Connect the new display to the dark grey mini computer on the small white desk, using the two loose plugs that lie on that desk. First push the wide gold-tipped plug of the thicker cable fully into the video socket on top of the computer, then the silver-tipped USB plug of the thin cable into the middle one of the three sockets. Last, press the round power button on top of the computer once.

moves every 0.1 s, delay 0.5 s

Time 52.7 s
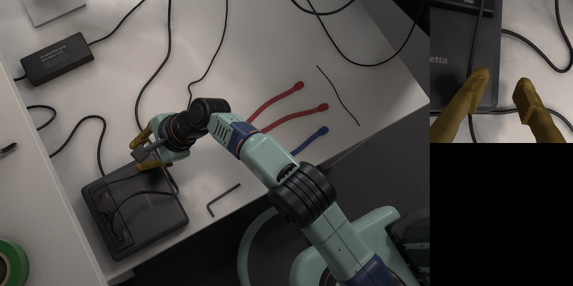C575 R466709299439578488469490594029e533644270

hold
hold
R500502500
R500504500
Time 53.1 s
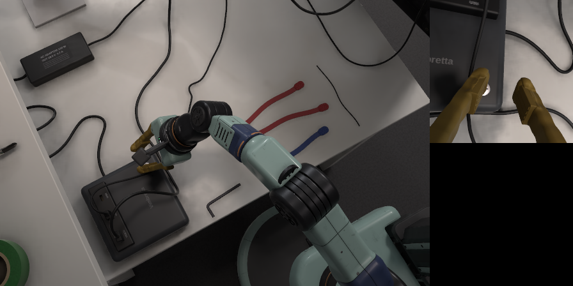C575 R466708299439578488469490594029e533643270

R500504500
R500503500
R500500500
R500495500
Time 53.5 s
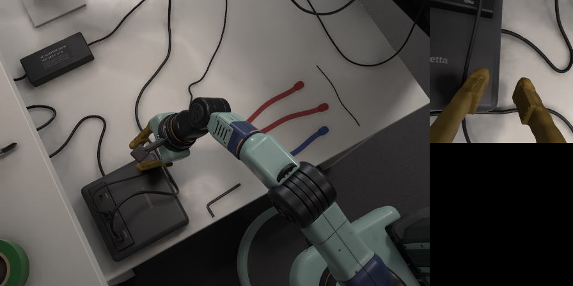C575 R466708300439578488469490594029e533644270

R500487500
R500482500
R500487499
hold
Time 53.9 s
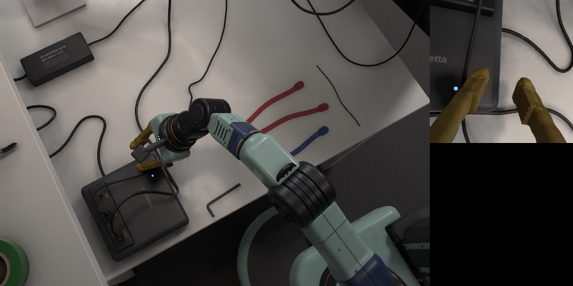C575 R466709300439578488469490594029e533645271

hold
hold
hold
R504491501500500500531
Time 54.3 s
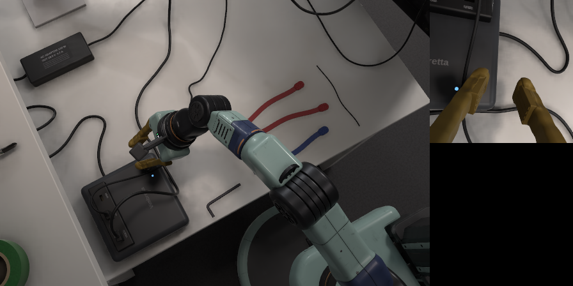C575 R466705300439578488469490594029e534643270

R507480502
R511470502
R513465502
R514465503
R513468503499500500500
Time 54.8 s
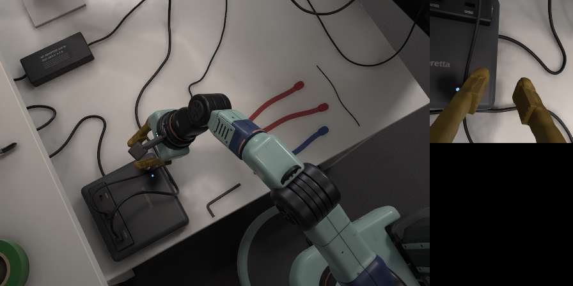C575 R466704299439578488469490594029e534642270

R510473502
R507480501
R504489501
hold
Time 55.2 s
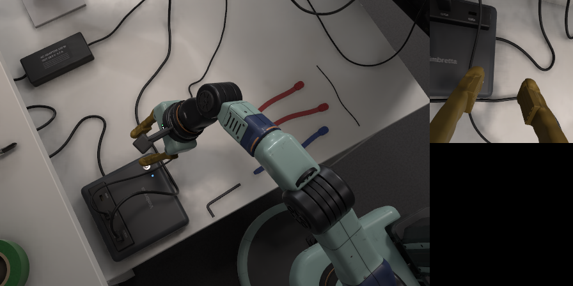C575 R470692300439578489469489594050e538637268

R500500500
hold
hold
hold
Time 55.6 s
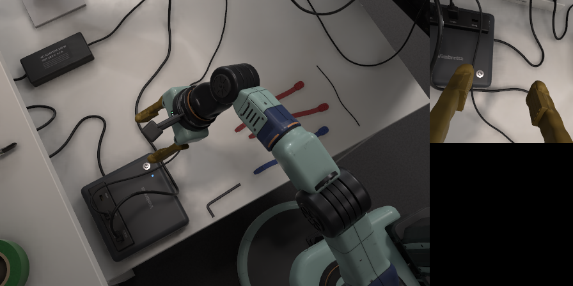C575 R475680301439578488469490595060e541634267

hold
hold
hold
hold
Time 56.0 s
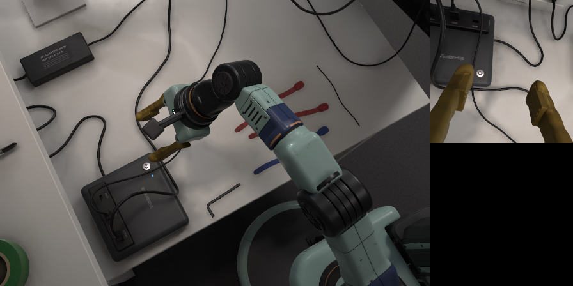C575 R475679301439578488469490595060e541634267

hold
hold
hold
hold
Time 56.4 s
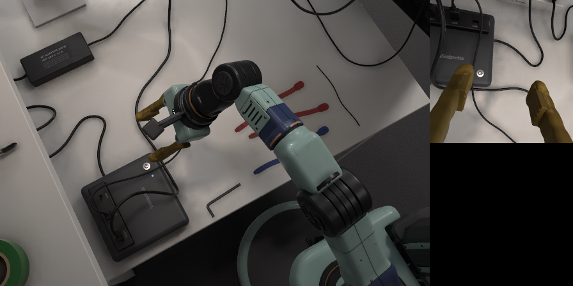C575 R475679301439578488469490595060e541634267

done
